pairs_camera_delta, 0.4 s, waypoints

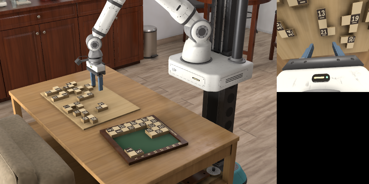R -205 -32 1871, 2 91 42, -56 -34 76, 64. Base. Camera 835, -2 -90 -43

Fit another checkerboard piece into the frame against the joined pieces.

position x=-55 y=-20 z=+81 rotation rx=+0.4 ry=-1.0 rz=-0.5 | base forward=+0 left=+0 turn_left=+0.0
